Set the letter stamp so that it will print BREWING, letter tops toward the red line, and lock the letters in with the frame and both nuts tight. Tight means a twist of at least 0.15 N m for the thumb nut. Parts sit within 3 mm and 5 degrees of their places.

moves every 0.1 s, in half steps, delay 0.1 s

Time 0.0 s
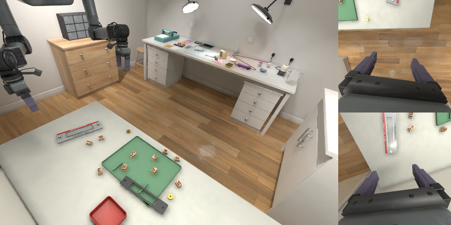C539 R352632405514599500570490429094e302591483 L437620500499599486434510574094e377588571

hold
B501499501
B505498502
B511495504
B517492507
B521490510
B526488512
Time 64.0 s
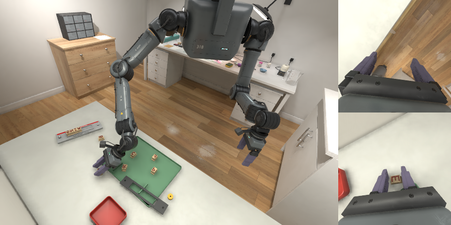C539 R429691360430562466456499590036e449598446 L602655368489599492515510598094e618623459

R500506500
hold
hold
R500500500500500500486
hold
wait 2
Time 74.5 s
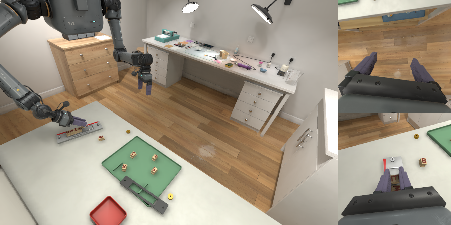C539 R390682433570561536557483419025e300575425 L472655491498599486440510580094e418623566

R499520499
R500516497
R499512499
R500508500
R500506500
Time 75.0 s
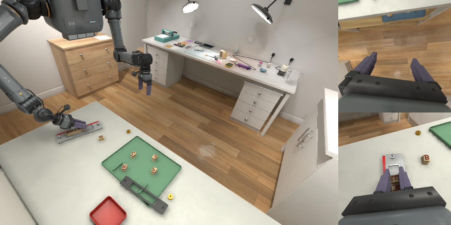C539 R390687433570561537557484419025e303577426 L472655491498599486440510580094e418623566

R499504501
R497502503501500501500
R500504500513500509500
R501504496521500516500
R500502494516500512500
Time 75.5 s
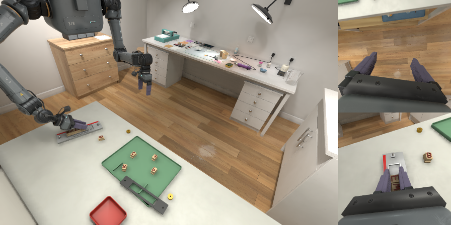C539 R390688433567562541557492418025e305578426 L472655491498599486440510580094e418623566

R497502494
hold
hold
R500500497
R501502499
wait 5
R501500499499500499514
R501500499499500499511
hold
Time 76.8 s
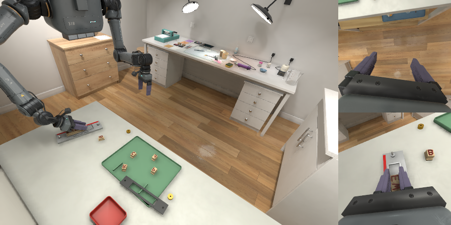C539 R390688433565562544558498418025e307579425 L472655491498599486440510580094e418623566

R501502499499500501500
hold
hold
R500488500
R500470500
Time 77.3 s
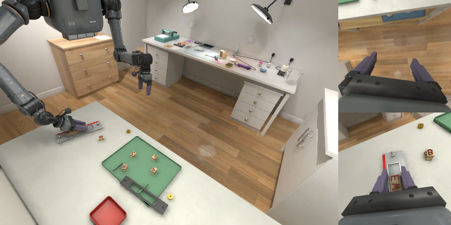C539 R390689432565562544558498418036e307579425 L472655491498599486440510580094e418623566

R500462500
R499466501
R500476500
R500488500
hold
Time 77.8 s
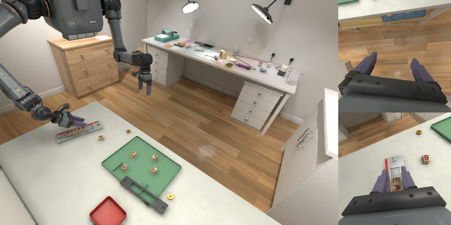C539 R390681432565563544558497418036e303573424 L472655491498599486440510580094e418623566

hold
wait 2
B501501499
B504504497
B508508493
B513513489
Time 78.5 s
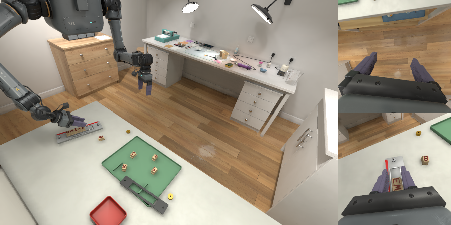C539 R390680432565562544557498418036e304573424 L473655491498599486440510580094e419623566

B517517486
B521521483
B525524480
B528528476
R503500500 B532531473
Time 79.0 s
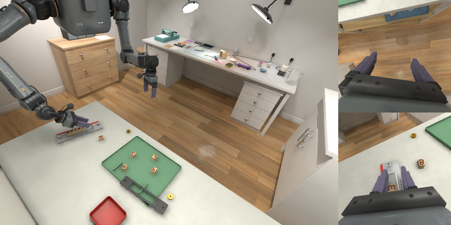C539 R398680431568562539552498414036e312573429 L485655483497599486446510584094e439623562

B535534471
B539537468
B541540466
B544543464
B546545462
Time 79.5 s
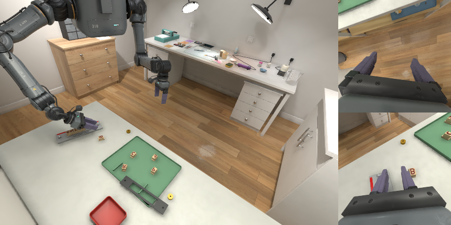C539 R411680427572562531542497409036e324573434 L502655470495599487455510589094e463623554

B548546460
B550547459
B551548458
B552549458
B552549457
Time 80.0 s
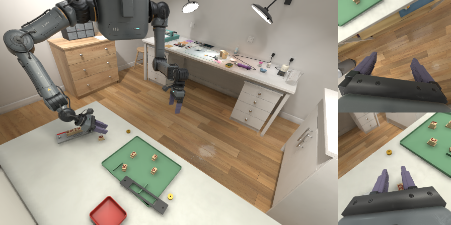C539 R428680420576562520527497404036e343573440 L525655448493599488470510595094e498623537

B552549457
B552549458
B551549458
B550548459
B549546460
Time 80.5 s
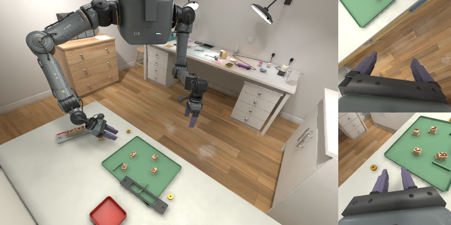C539 R445680409578562507511497401036e364573443 L545655421492599489486510598094e533623513

B547545461
B545543463
B542541465
B539538468
B536535470
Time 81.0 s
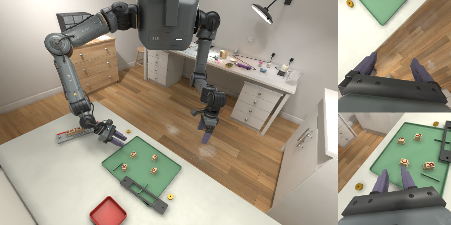C539 R459680396578562495495497400036e386573443 L560655392490599490502510600094e565623482

B533532472
B530529475
B526526478
B522522482
B518518485
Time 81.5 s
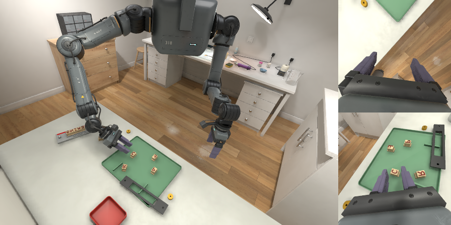C539 R466680387577562487486497401036e398573441 L566655373489599491511510599094e580623464

B514514488
B510509492
B505505496
hold
hold
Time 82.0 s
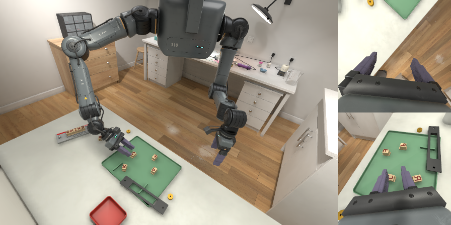C539 R469680384577562485482497402036e401573440 L568655366489599492514510598094e584623458

hold
hold
hold
hold
R493500481501498501500
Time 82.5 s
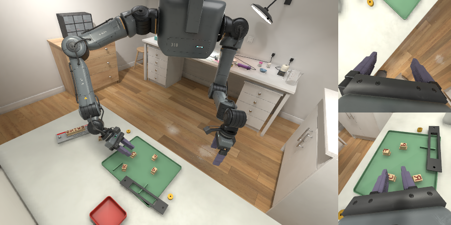C539 R469680384577562485482498402036e401573440 L568655367489599492514510598094e583623458

R485500457503496503500
R480502436503494506500
R478506432503492506500
R485514448
R491518471501498501500
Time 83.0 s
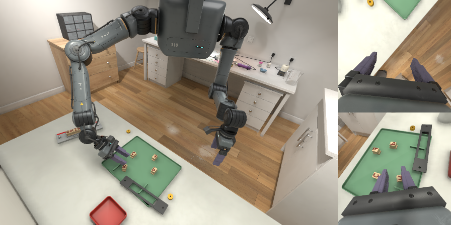C539 R464681370575565490487499401036e408574432 L568655367489599492514510598094e584623458

R497516492
hold
R500500500499500501500
hold
hold
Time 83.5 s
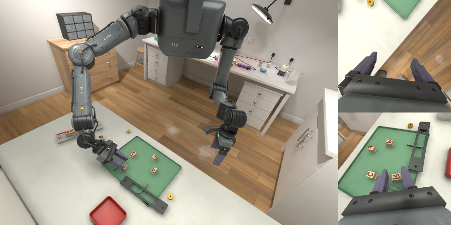C539 R463684368575566491488500401036e412577429 L568655367489599492514510598094e584623458

R500500500
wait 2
R500512500
R499524499501498499500
R500528500
R500526500
R499520501
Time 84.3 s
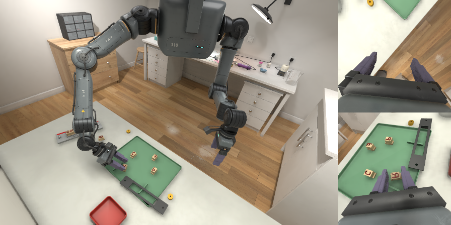C539 R463688368575565492489500401036e415580428 L568655367489599492514510598094e584623458

R499512501
R499506499
hold
hold
R500500500500500500485
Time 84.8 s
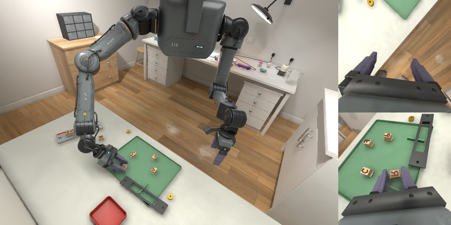C539 R463691368575565492489500401036e417583427 L568655367489599492514510598094e584623458

hold
hold
hold
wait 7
R499500501
hold
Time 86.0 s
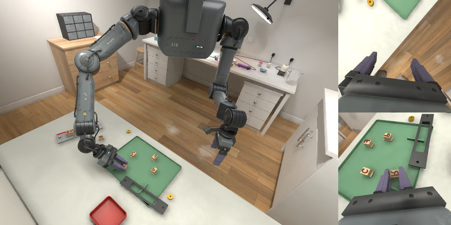C539 R463691368575565492489500401025e417583427 L568655367489599492514510598094e584623458

hold
hold
R499472501500502500500
R495446506500508500500
R471448520499528501500
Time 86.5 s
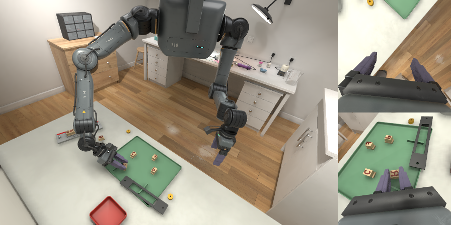C539 R463687369575565490487500401025e415581428 L569655367489599492514510598094e584623458

R451462539497550500500
R439480553496562502500
R436492553496566502500
R436498550496566502500
R432498551496566502500
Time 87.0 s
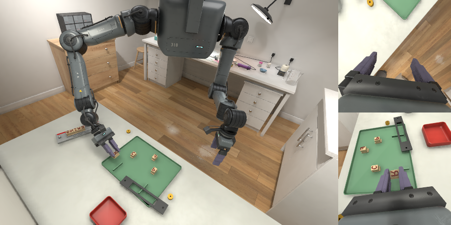C539 R446680381556566450435496424025e393569456 L568655367489599492514510598094e584623458

R429498554497566503500
R429500557497566503500
R429502557497566503500
R429502560499568504500
R428500562500568506500
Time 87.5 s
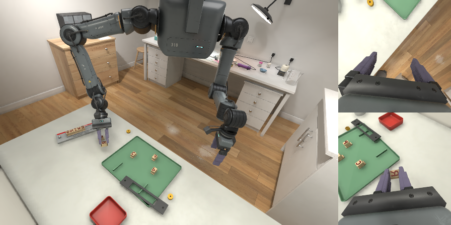C539 R429679396518566427404494471025e389566467 L568655367489599492514510598094e584623458

R428500562500566506500
R428502564500566506500
R430502566500566506500e506518500
R431502567502566504500e506516497
R431502567502566504500
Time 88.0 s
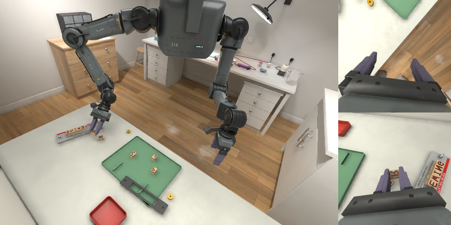C539 R408679414468566432406490534025e389568470 L568655367489599492514510598094e584623458

R431504570503566503500
R435504568503564503500
R449508553503552503500
R466510537504536501500
R483506519503518500500
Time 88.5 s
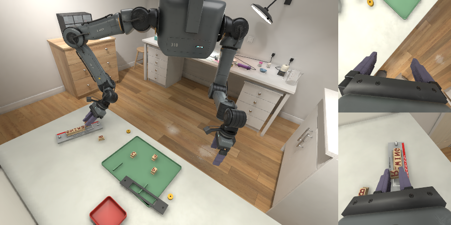C539 R392680431436566461439487578025e389569472 L568655367489599492514510598094e584623458

R495502506
R501502499500500500500
hold
hold
hold
hold
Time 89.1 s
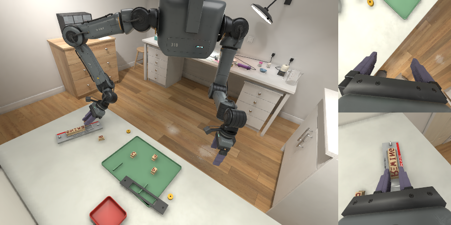C539 R390681433434566465443486581025e389567472 L568655367489599492514510598094e584623458

R500502500499500501500
R500506497496498502500
R500512497497498503500
R499518499
R499522499
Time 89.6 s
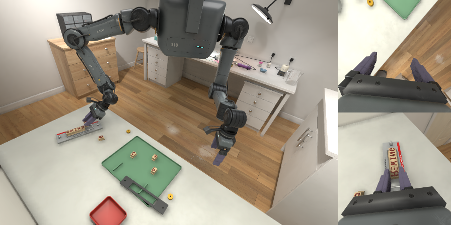C539 R390682432433565463443487581025e389570471 L568655367489599492514510598094e584623458

R497520500
R499516499
R500512500
R500508500
R500506500
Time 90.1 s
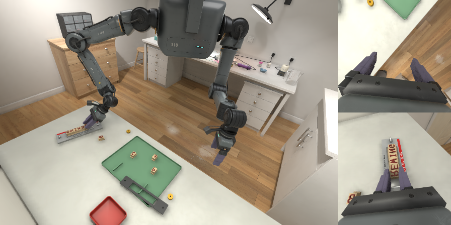C539 R390687432433565463443487581025e391574471 L568655367489599492514510598094e584623458

R501504499
R501502499497500497500
R500504500487500491500
R497504503478500485500
R494502500484500488500
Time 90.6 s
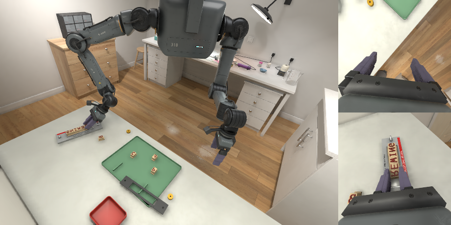C539 R390688432436565459442495582025e391575471 L568655367489599492514510598094e584623458

R494500497
hold
hold
R499502499
R500502500
hold
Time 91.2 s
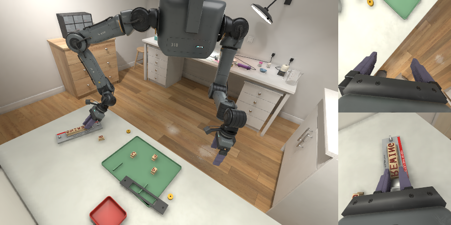C539 R389689432439566456442501582025e391574472 L568655367489599492514510598094e584623458

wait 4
R500500500500500500515
R500500500500500500511
hold
hold
hold
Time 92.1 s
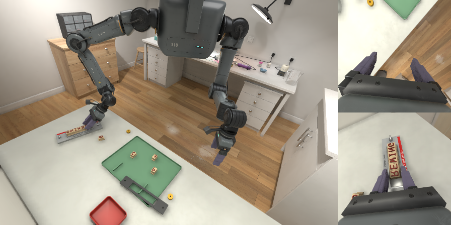C539 R389689432439566456442501582036e391574472 L568655367489599492514510598094e584623458

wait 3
R503476497500494500500
R511454491500484500500
R523464480500464500500
R537486471500444500500
R544496467501436501500
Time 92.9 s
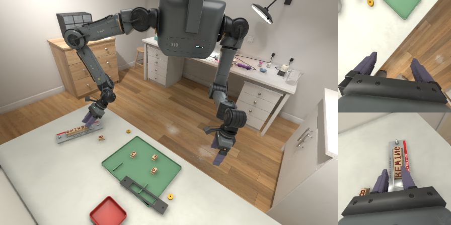C539 R392682430446566448431501573036e389570473 L568655367489599492514510598094e584623458

R544498467501434501500
R545500468500434500500
R548502471500434500500
R550502472503434500500
R548502474503434500500
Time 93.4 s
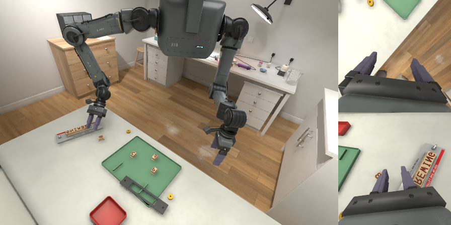C539 R404682421485566426402500520036e388566474 L568655367489599492514510598094e584623458

R546502477501434501500
R546506479501436501500
R535510483501450499500
R522514488501466499500
R511510497503482500500
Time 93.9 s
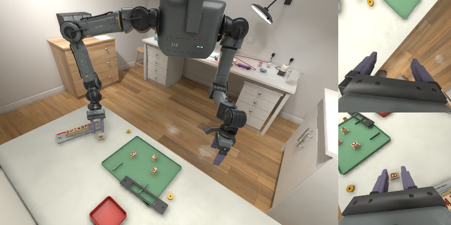C539 R416683415526567431407499463036e387563473 L568655367489599492514510598094e584623458

hold
R500500500
hold
hold
hold
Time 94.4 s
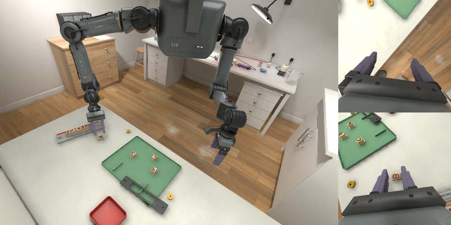C539 R418684414532568434410499456036e387563472 L568655367489599492514510598094e584623458

hold
R499514499499498499500
R499526499e509528484
R500530500
R500526500
R500520503
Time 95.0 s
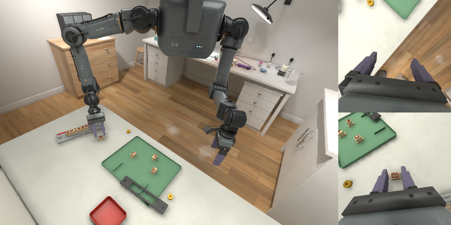C539 R418689414533567434411499455036e389567470 L568655367489599492514510598094e584623458

R500514500
hold
hold
R499500501500500500486
R500500500
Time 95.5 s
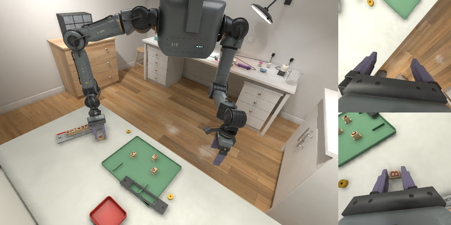C539 R418692414533567434411499455036e390571469 L568655367489599492514510598094e584623458

hold
hold
hold
hold
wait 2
R499472501500504500500
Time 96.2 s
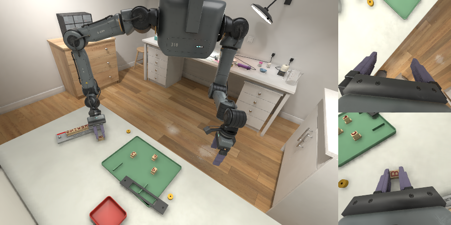C539 R418692414533567434411500455025e390571469 L568655367489599492514510598094e584623458

R493446505500510500500
R478444512499532504500
R467456521497554506500
R463474529497564506500
R460490529499566507500
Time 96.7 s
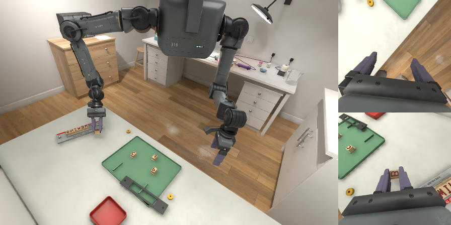C539 R413680418510567427401496484025e387561473 L568655367489599492514510598094e583623458

R460498532500568508500
R462500533500568508500
R461500534502566507500
R461502537503566506500
R462502539503568506500
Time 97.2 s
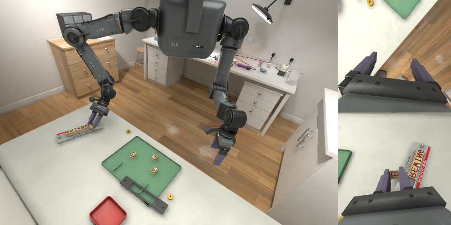C539 R401679427461567437411490545025e388567473 L568655367489599492514510598094e584623458

R465504539505566507500
R475508531504552504500
R483510522503538503500
R489506512503520503500
R497502503501506501500
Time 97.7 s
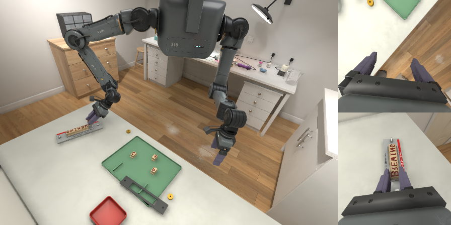C539 R394681435434567465442485580025e390571472 L568655367489599492514510598094e584623458

R500500500
hold
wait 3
R499510499e502504491
R497520497
R496522496
